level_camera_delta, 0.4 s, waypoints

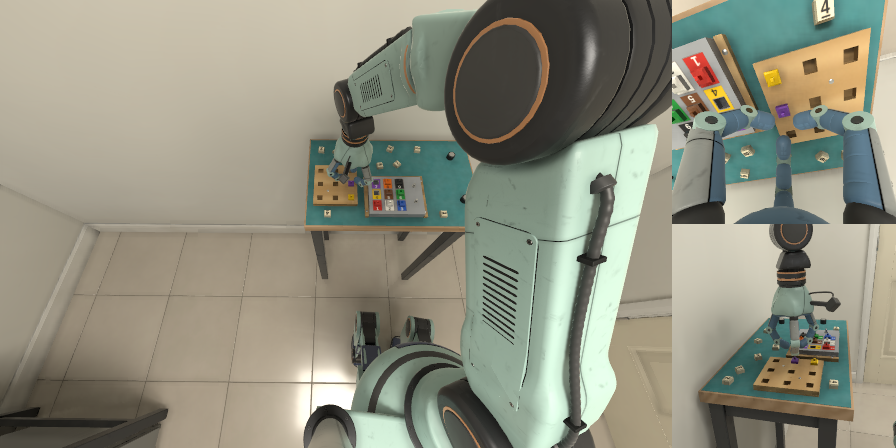R 43 583 407, 1 100 -1, -70 1 72, 24, tips 0 -20 133, 17 10 133, -17 9 132. Base. Camera 1429, 0 91 41, 100 0 0

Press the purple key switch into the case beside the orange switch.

R501513499500516500500t500500500i500501500m500500500 B500500500
